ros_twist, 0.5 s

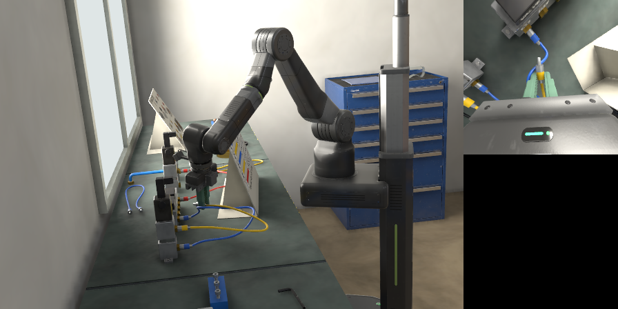R 413 434 92, 9 -15 -98, -24 -96 13, 14. Base. Camera -164 1883 678, 30 -92 -27, -95 -29 -8

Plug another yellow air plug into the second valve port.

twist: {linear: {x: 0.082, y: -0.092, z: -0.039}, angular: {x: -0.37, y: -0.02, z: 0.83}}
gripper: {position: 0.000}
cmd_vel: {linear: {x: 0.000, y: 0.000}, angular: {z: 0.000}}
